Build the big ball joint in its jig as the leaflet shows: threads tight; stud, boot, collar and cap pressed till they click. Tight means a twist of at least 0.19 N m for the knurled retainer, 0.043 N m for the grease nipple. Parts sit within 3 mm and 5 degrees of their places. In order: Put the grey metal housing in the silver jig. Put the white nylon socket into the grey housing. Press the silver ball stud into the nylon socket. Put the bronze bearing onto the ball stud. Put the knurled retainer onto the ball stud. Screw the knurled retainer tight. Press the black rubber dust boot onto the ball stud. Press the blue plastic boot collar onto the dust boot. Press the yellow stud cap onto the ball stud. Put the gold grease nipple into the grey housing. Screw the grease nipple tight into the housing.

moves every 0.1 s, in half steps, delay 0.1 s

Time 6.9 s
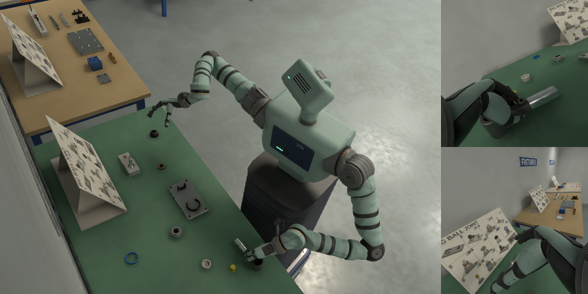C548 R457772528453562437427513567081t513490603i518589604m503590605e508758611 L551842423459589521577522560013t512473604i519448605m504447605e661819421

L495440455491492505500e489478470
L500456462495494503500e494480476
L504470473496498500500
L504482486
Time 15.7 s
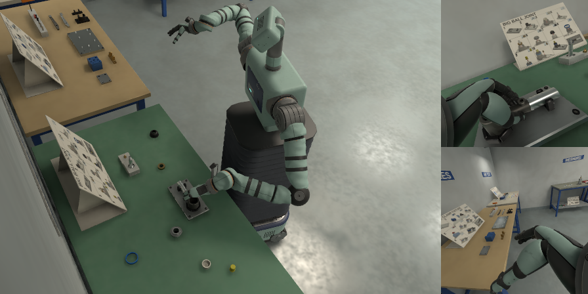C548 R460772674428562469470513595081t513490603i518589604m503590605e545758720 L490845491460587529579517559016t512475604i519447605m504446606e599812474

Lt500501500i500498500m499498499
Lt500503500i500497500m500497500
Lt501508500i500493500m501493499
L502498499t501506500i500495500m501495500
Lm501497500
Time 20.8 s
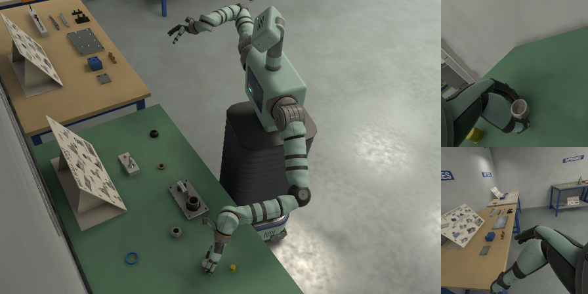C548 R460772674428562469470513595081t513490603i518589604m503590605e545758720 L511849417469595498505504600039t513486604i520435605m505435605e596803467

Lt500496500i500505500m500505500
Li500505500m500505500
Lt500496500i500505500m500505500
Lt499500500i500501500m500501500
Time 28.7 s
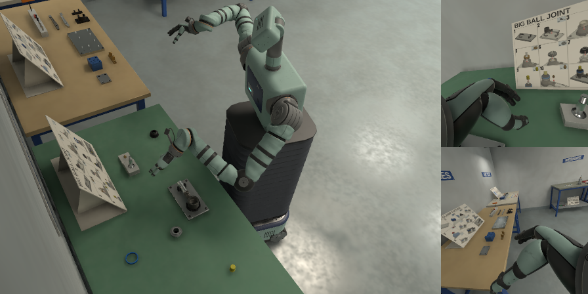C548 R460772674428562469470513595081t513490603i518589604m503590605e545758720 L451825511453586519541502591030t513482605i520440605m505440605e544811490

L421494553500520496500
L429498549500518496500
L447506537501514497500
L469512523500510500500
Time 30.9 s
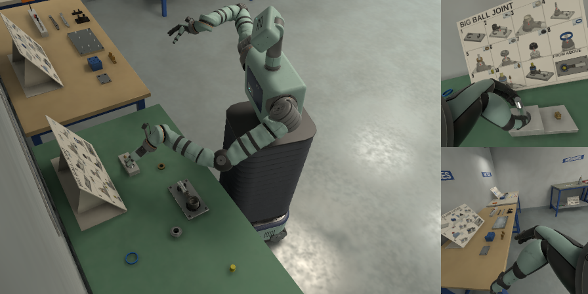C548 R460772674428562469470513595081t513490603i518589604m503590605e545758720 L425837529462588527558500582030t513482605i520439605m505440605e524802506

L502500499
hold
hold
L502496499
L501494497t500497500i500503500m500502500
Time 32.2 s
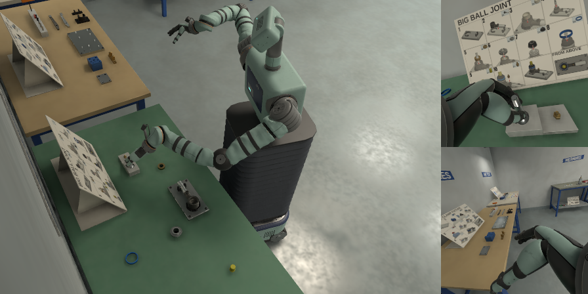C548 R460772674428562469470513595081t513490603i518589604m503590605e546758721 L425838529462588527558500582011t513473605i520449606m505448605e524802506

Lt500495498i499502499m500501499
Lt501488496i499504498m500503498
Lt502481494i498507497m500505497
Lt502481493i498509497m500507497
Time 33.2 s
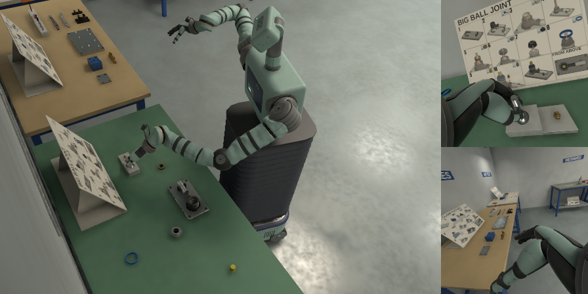C548 R460772674428562469470513595081t513490603i518589604m503590605e546758721 L425838529462588527558500582008t513470604i520451606m505449605e524802506

L505458497
L520454487501502502500
L538458478500506504500
L559468462497508508500
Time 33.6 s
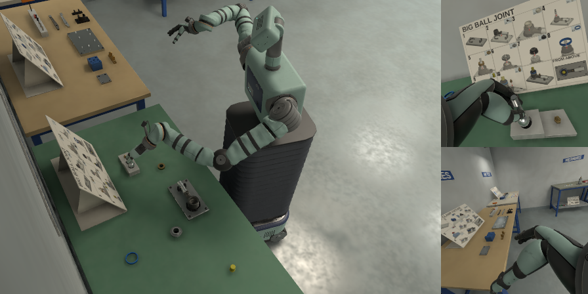C548 R460772674428562469470513595081t513490603i518589604m503590605e546758721 L426832528462588527558501581008t513470604i520451606m505449605e525801503

L579480447497510511500
L586486441498510513500e582522416
L589492442499510514500e590512418
L589494442498512513500e598504424
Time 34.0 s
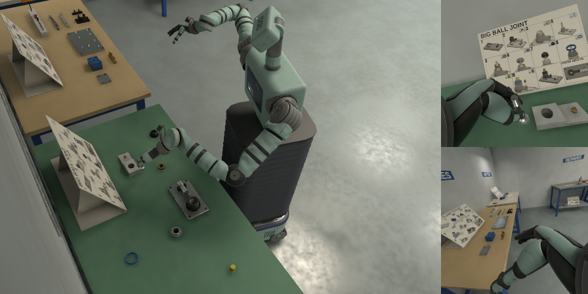C548 R460772674428562469470513595081t513490603i518589604m503590605e546758721 L441827519456585528563507577008t513470604i520451606m505449605e539806487

L586494441498512513500e601494426
L586494439499514512500e605480429
L586492439500518509500e607464432
L583484438502520504500e602438433
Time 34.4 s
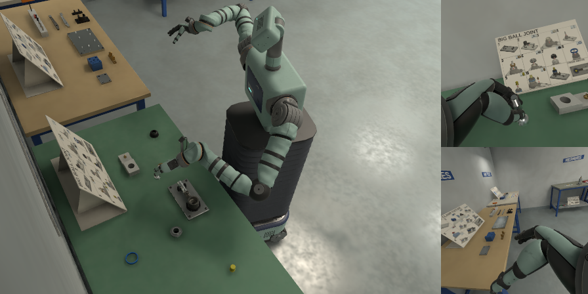C548 R460772674428562469470513595081t513490603i518589604m503590605e546758721 L460826506451581531569515571008t513470604i520451606m505449605e562805471

L582480437500522496500e591412436
L580476437498522488500e579390445
L577474441499520480500e567374456
L576478442500516478500e557370470
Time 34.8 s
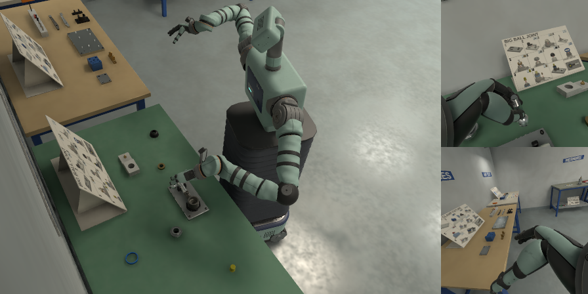C548 R460771674428562469470513595081t513490603i518589604m503590605e545758720 L479822493458583538580514559008t513470604i520451606m505449605e583787458

L571488447498512479500e544380486
L554502460498508483500e529420496
L534510475499506489500
L519508488
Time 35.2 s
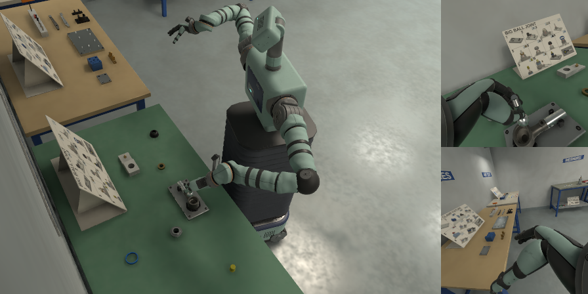C548 R460771674428562469470513595081t513490603i518589604m503590605e545758721 L494821483474588540586502551008t513470604i520451606m505449605e593764454

hold
hold
hold
hold
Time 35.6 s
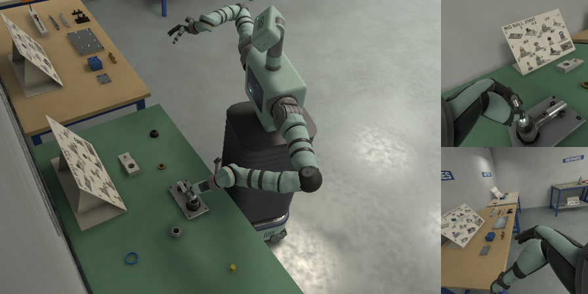C548 R460772674428562469470513595081t513490603i518589604m503590605e545757720 L496822481477589540587500550008t513470604i520451606m505449605e594762454

hold
hold
L501496502
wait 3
L505506502497498504500
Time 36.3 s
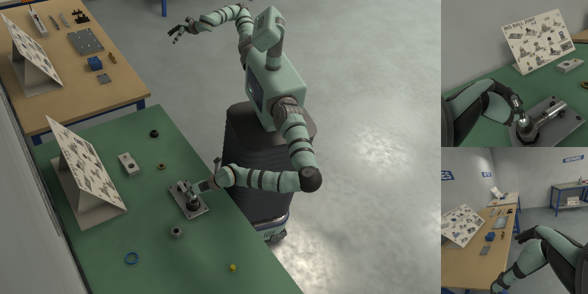C548 R460772674428562469470512595081t513490603i518589604m503590605e545758720 L496822481477589540587500550008t513470604i520451606m505449605e594762454

L505518502497496506500
L503528501498498505500
L503536501
L503528501
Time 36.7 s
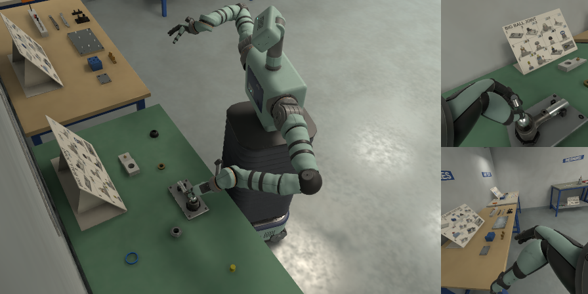C548 R460771674428562469470513595081t513490603i518589604m503590605e545758720 L496827481473588538586504551008t513470604i520451606m505449605e595766455

L503514501
L503508501
L503508501
L503510501
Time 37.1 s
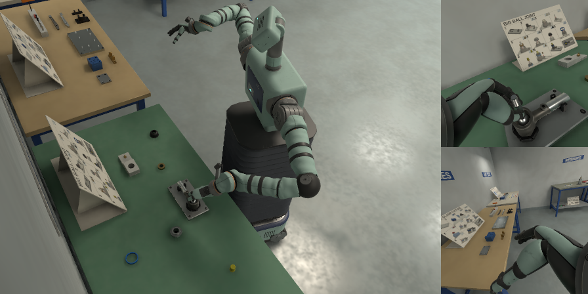C548 R460771674428562469470512595081t513490603i518589604m503590605e545758720 L496832481473588538586504551008t513470604i520451606m505449605e595771455

L502510499t502484494i498510496m500507497
L502514499500498500500
L502516499
L502516499
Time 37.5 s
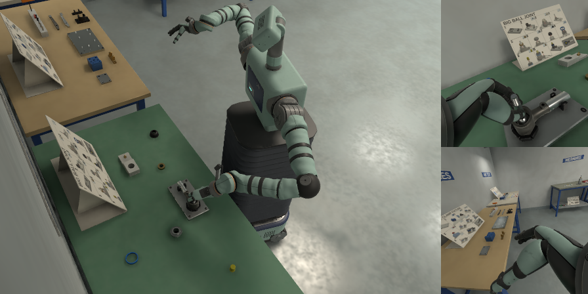C548 R461772674428562469470513595081t513490603i518589604m503590605e545757720 L496833482472588538586505551008t513470604i520451606m505449604e595773455

hold
hold
Lt498485494
hold
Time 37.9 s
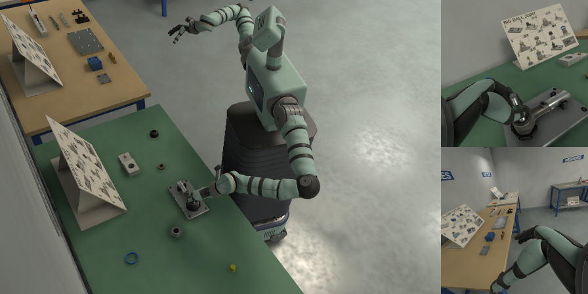C548 R461772674428562469470513595081t513490603i518589604m503590605e545757720 L496834482472588538586505552007t515470604i520451605m505449604e595774456

L502502499
L502496499
L502494499
L502492499t498488496i499507498m500505499
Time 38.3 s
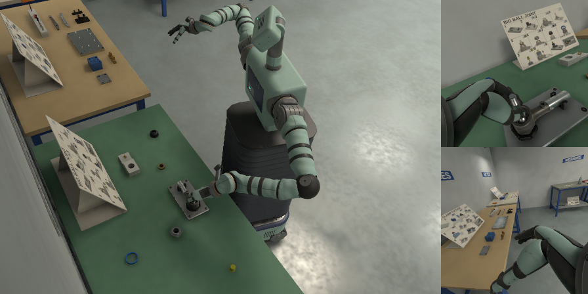C548 R460772674428562469470513595081t513490603i518589604m503590605e545758720 L496834482473588538586504552007t514470604i520451605m505449604e595774456

Lt500496499i500502499m500502499
Lt502500500i500499500m500500499
Lt502501500i500498500m500500499
L503496501t501502500i500498500m500499500
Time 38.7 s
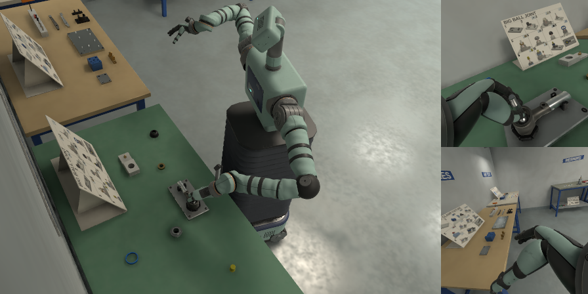C548 R460772674428562469470513595081t513490603i518589604m503590605e545758720 L496833481473588538586504552010t513472604i520451605m505448605e595773455

Lt501502500i500497500m500498500
Lt500506500i500493500m500494500
Lt499506500i500493500m500494500
Lm500496501
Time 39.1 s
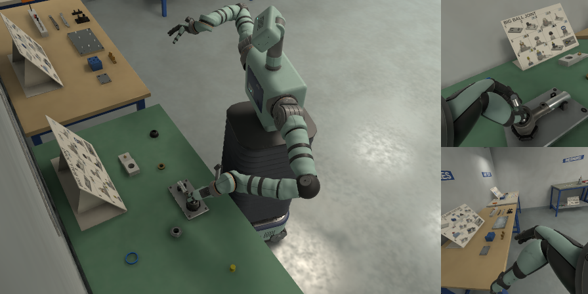C548 R460772674428562469470513595081t513490603i518589604m503590605e545758720 L496833481473588538586504552016t514475605i520447605m505445604e595773455

Lt499503500m500499501
hold
hold
L506478495t499505500i500495500m500496500
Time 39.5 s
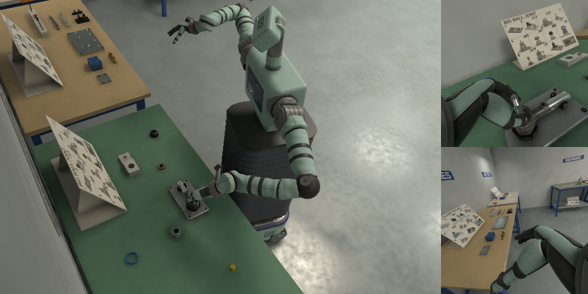C548 R460772674428562469470513595081t513490603i518589604m503590605e545758720 L496833481473588538586504552025t513480605i520442605m505441605e595773455

L509458491498500501500t499510500i500489500m500490500
L503444505494498505500
L492438524489496508500i500494500
L477452551482496514500
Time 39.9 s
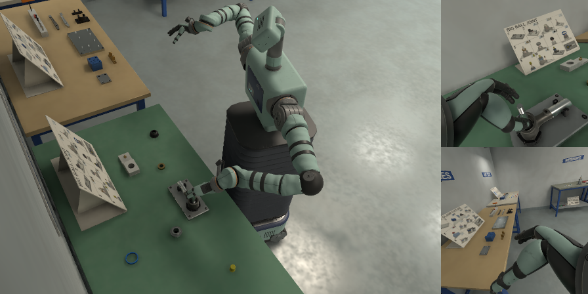C548 R460771674428562469470512595081t513490603i518589604m503590605e545757720 L496824482470589535585508552043t512488605i520432605m505433605e596767455

L463472571479494520500
L455494578476492519500e435620523
L452514580474492511500e414624538
L450528581478492500500e401612552
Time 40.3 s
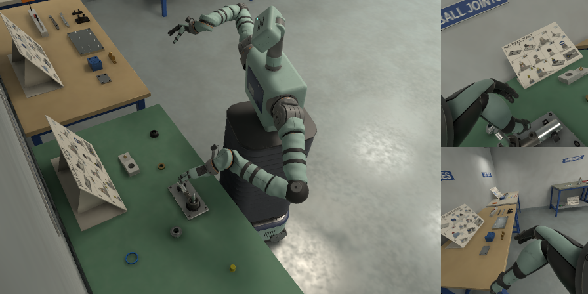C548 R461772674428562469470512595081t513490603i518589604m503590605e545758720 L487821496458589518580527554045t512489605i520431605m505431605e588783457

L448536577482492491500
L446534578485492481500
L446530578489490474500
L443524577492490472500
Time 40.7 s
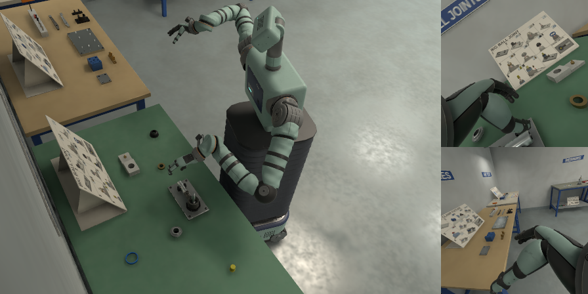C548 R460772674428562469470513595081t513490603i518589604m503590605e545758720 L474829513467594504579526555045t512490605i520431605m505431605e565805471

L443518575494490471500e394522599
L444516575496488471500e401508600
L450514567499488473500e417500596
L464516548500490479500e445496572
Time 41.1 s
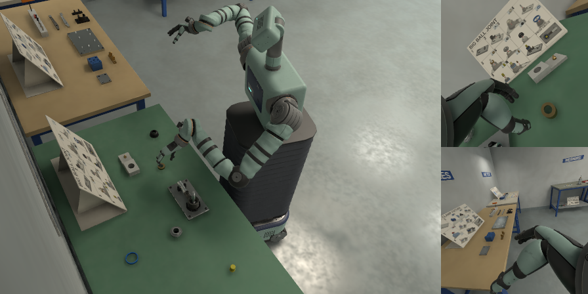C548 R460772674428562469470513595081t513490603i518589604m503590605e545758720 L462834530489599498578510561045t512490605i520431605m505431605e541811492

L481516528500494487500
L494510510
L500500500
hold
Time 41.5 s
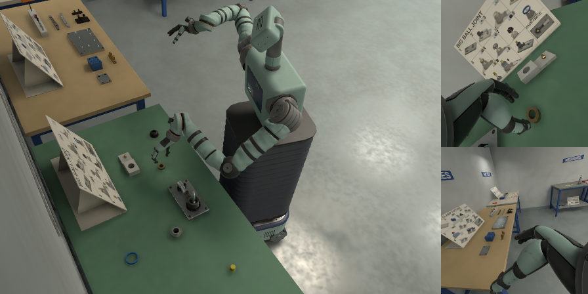C548 R460772674428562469470513595081t513490603i518589604m503590605e545758720 L458837535498600498577503564045t512490605i520431605m505431605e532810503

hold
hold
hold
L503498496
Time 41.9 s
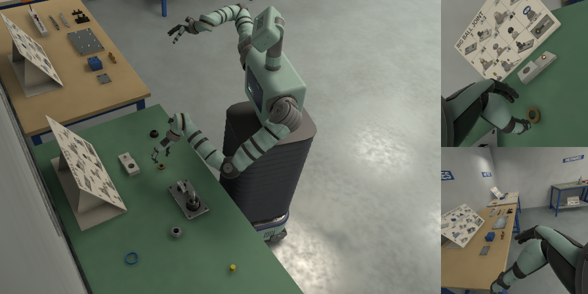C548 R460772674428562469470513595081t513490603i518589604m503590605e545758720 L458837535497600498577503564045t512490605i520431605m505431605e532810503

L502498495
hold
hold
hold
L502518499
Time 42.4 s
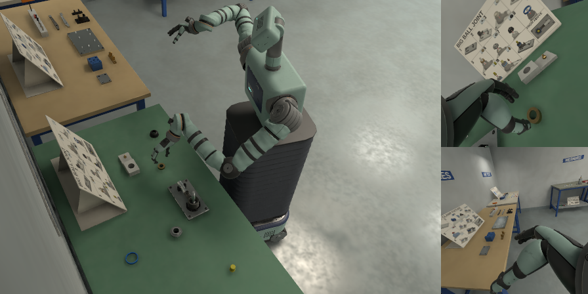C548 R460772674428562469470513595081t513490603i518589604m503590605e545758720 L457837535497600498577503564045t512490605i520431605m505431605e533810503

L502538499
L501544497
L501542497
L504534498
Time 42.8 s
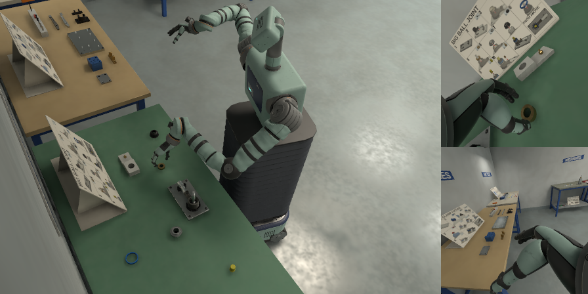C548 R460772674428562469470513595081t513490603i518589604m503590605e545758720 L457844535497600498577504564045t512490605i520431605m505431605e534811503

L504524498500500500500
L502512499
L502500499
hold
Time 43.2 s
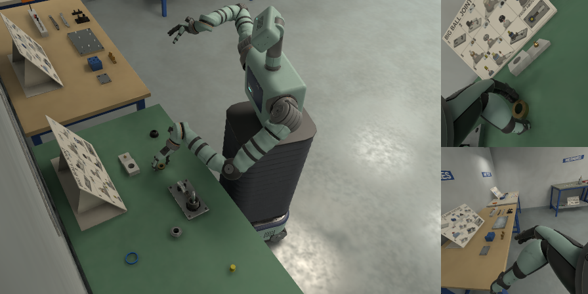C548 R460772674428562469470513595081t513490603i518589604m503590605e545758720 L457850535498600497576503564045t512490605i520431605m505431605e535812503

hold
L502496499
L502494499t500497500i500503500m500503500
Lt500494500i500505500m500505500e496494497
Li500505500m500505500
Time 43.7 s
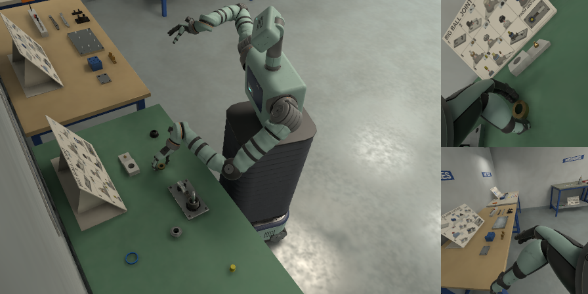C548 R460772674428562469470513595081t513490603i518589604m503590605e545758720 L457850535498600498576503564043t512488605i520433605m505433605e535812503

Lt500495500i500505500m500505500
Lt500496500i500505500m500505500
Lt500496500i500506500m500505500
Lt500496500i500506500m500505500
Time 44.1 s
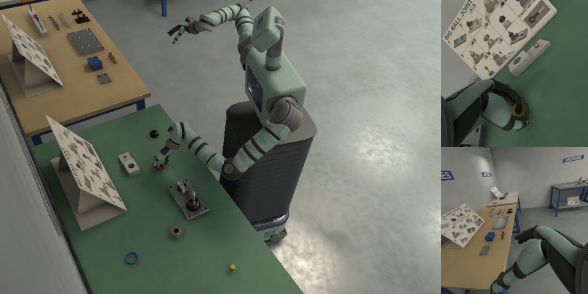C548 R460772674428562469470513595081t513490603i518589604m503590605e545758720 L457850535498600498576503564031t512483605i520439606m505439605e534812503

Lt500501500i500501500m500503500
Lt501494499i499503499m500502499
Lt501487497i499505498m500504498
Lt502481495i499508498m500506497
Lt502483496m500507498
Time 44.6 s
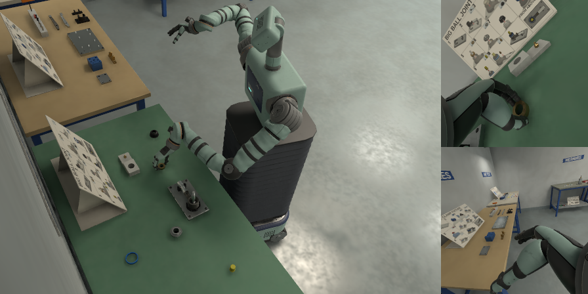C548 R460772674428562469470513595081t513490603i518589604m503590605e545758720 L457850535498600498576503564028t512482605i520442605m505441605e534812503

Li499509498m500508498
Lt501484496
Lt501489498i499506499m500506498
L502494499
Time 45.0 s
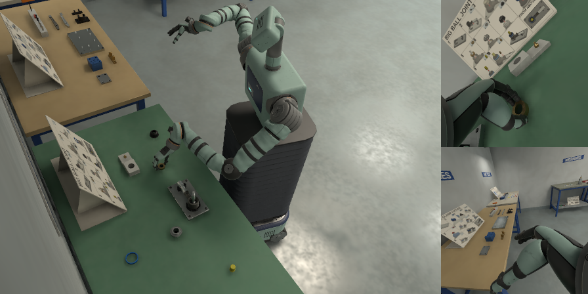C548 R460772674428562469470513595081t513490603i518589604m503590605e545758720 L457850535498600498576503564026t513480604i520442605m506441605e534812503

L504476495501502502500
L510456488499506503500
L527448465496514509500
L543444441493520517500t501486496e546486415
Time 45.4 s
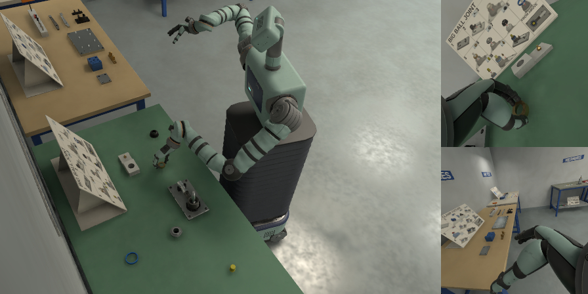C548 R460772674428562469470513595081t513490603i518589604m503590605e545758720 L458845534496600498578504563027t513481605i520442605m506441605e535811501

L549446427492524520500t501484496i499507498m499507498e561474398
L553450420492526520500t501483496i499508498e574462396
L552454418496528518500e583448395
L552454418497530515500m500508497e592434400
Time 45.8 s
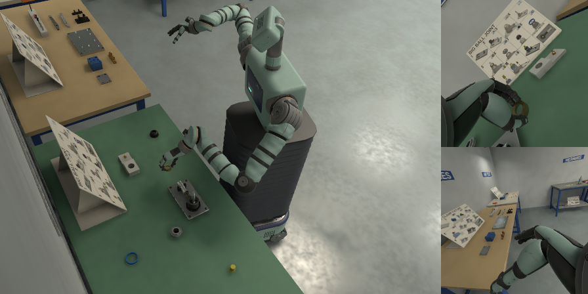C548 R460771674428562469470513595081t513490603i518589604m503590605e546758721 L468834519481598494586519547026t512481604i520442605m505441605e549806480

L553454420499532507500t502484496e591416411
L553452420499532498500e591396420
L555454419501530488500
L557458423500526479500
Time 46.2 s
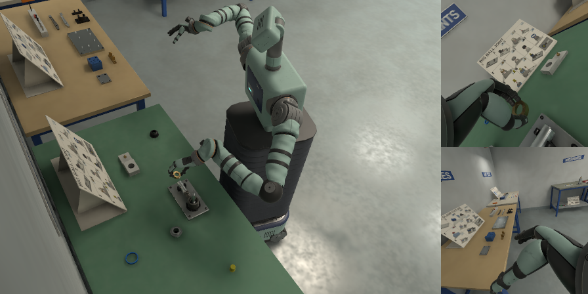C548 R460772674428562469470513595081t513490603i518589604m503590605e546758721 L479824502474597497593525526026t512481604i520442605m505441605e569788460

L557464425499522476500
L556474430498518474500
L543492448499512480500
L526506468500508487500
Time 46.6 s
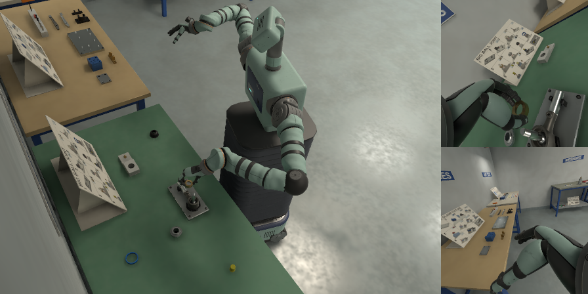C548 R460771674428562469470513595081t513490603i518589604m503590605e545758721 L492817486491600500599509509026t512481604i520442605m505441605e584764454

L513506482t501486496i499507498m500506498
L505500493499502498500t501489498i499505499m500505499
hold
L503496501
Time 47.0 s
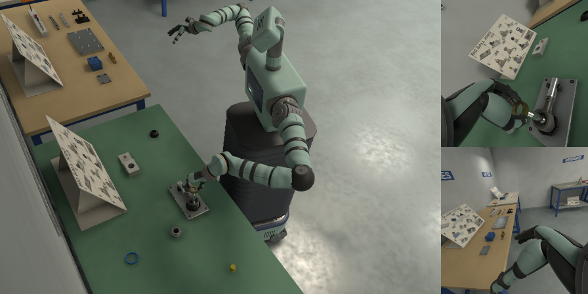C548 R460772674428562469470513595081t513490603i518589604m503590605e545758720 L495819481497600500600503504026t512481604i520442605m505441605e587760454

Lt501488497
hold
L501498502
L502498504
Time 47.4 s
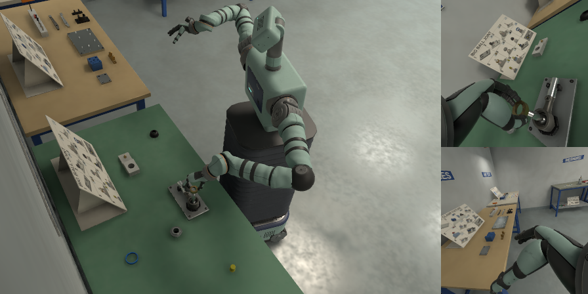C548 R460772674428562469470513595081t513490603i518589604m503590605e545758720 L496819482497600499600503504027t512481604i520442605m505441605e587760454

hold
hold
hold
L502518499
L502538499501500502500
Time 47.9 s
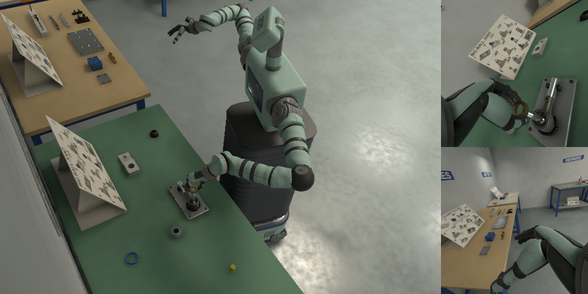C548 R460772674428562469470513595081t513490603i518589604m503590605e545758720 L496819482497600499600503504027t512481604i520442605m505441605e587760454

L503552501
L504558498
L503550501
L503536501
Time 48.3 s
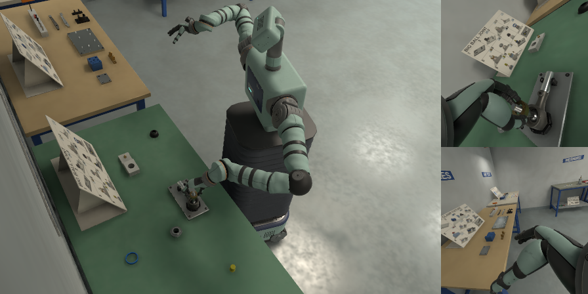C548 R460772674428562469470513595081t513490603i518589604m503590605e545758720 L496830482496600500600504504027t512481604i520442605m505441605e586767454

L503518501m500506498
hold
hold
hold
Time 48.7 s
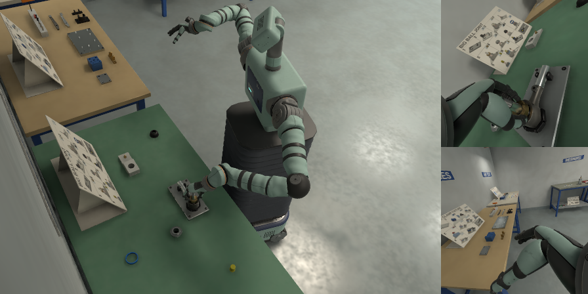C548 R460771674428562469470513595081t513490603i518589604m503590605e545758720 L496835482496600500600504504027t512481604i520442605m505441605e586771454

L501500502
L501506502
L502508499
L502506499
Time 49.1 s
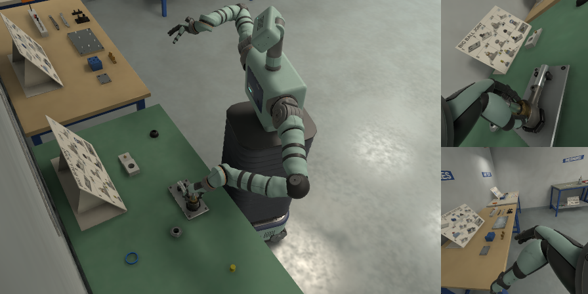C548 R460772674428562469470513595081t513490603i518589604m503590605e545758720 L496837482496600500600504504027t512481604i520442605m505441605e586772455

hold
Li499506498
Lt501486497i499507498m500507498
Lt502484496i499508498m500508497
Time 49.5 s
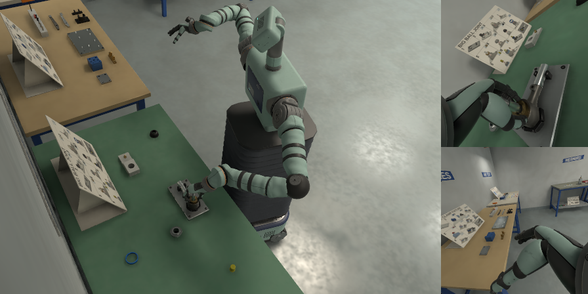C548 R460772674428562469470513595081t513490603i518589604m503590605e545758720 L496837482496600500600504504027t512481604i520442605m505441605e586773455

L502498499
hold
hold
hold
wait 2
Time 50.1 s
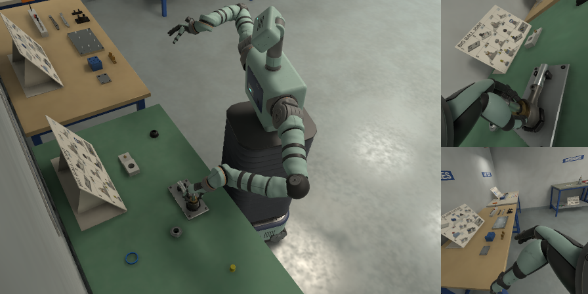C548 R460772674428562469470513595081t513490603i518589604m503590605e545758720 L496837482496600500600504504026t512481604i520442605m506442605e586772455

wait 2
Lm499507498
Lt501492498i499503499m500503499
Lt500501500i500499500m501500500
Lm500499500
Lt500502500i500499500m500499500
Lt500502500i500498500m500498500
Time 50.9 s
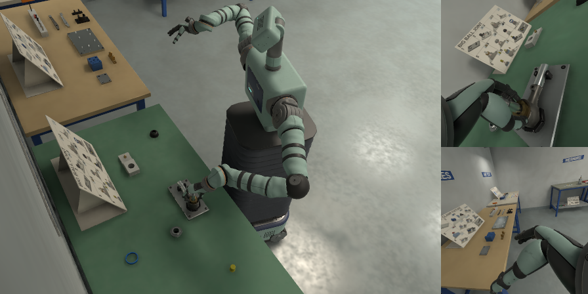C548 R460772674428562469470513595081t513490603i518589604m503590605e545758720 L495837482496600500600504504029t512482604i520441605m506440605e586772455

Lt500504500i500497500m500497500
Lt500507500i500494500m500493500
Lt500508500m500495500
Lm500496500
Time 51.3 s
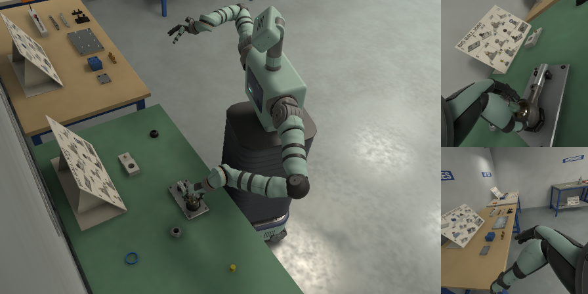C548 R460772674428562469470513595081t513490603i518589604m503590605e545758720 L496837482496600500600504504038t512487604i520436605m506435605e586772455

Lt501501500
Lt501498500
hold
L503496501
hold
Lt500501500i500499500
L499488498t500506500i500493500m500494500
